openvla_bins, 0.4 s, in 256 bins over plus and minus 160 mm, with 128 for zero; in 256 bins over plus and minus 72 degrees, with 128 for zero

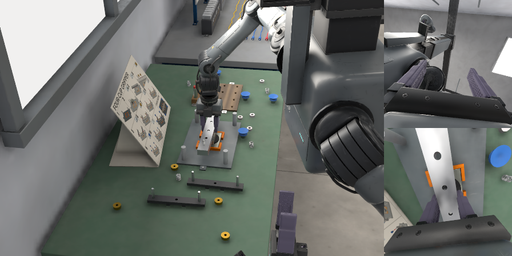R 70 -1 1980, 4 83 56, 98 8 -19, 40. L 182 153 964, 4 -96 -28, -15 27 -95, 94. Base. Camera 1191, -4 -83 -56

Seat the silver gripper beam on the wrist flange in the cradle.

129 134 132 128 128 128 0 128 128 128 128 128 128 255 128 128 128
